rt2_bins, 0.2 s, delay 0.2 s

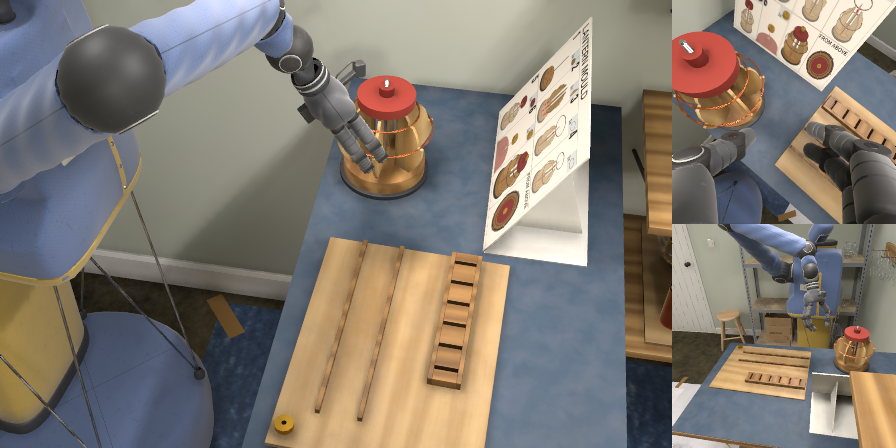R 640 103 215, 40 25 -88, 64 -77 7, 64, tips 0 -49 177, 15 38 178, -15 37 178. Base. Camera 962 -1165 1353, -20 67 -71, 96 27 -1

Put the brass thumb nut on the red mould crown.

0 127 87 116 133 118 112 175 128 127 128 128 124 127 128 125 127 128 128 128
